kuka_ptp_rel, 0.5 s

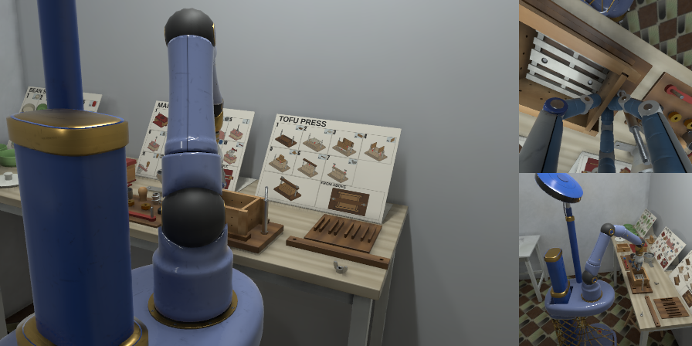R joints -44 24 -11 104 8 52 -66, 423 268 944, -1 3 -100, -10 99 3, 8, tips 0 -16 144, 8 7 142, -7 7 143. Torso joints 511. Base. Camera -472 -459 1363, 81 50 -29, 54 -84 4

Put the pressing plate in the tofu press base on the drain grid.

PTP_REL {A1 -0.06, A2 0.10, A3 0.02, A4 -0.09, A5 -0.01, A6 -0.01, A7 0.09}
GRIP(36.1)
SET_thumb({thumb_x 0.0, thumb_y -9.0, thumb_z 3.4})
SET_index({index_x 15.3, index_y 6.6, index_z 4.6})
SET_middle({middle_x -15.2, middle_y 7.3, middle_z 4.8})
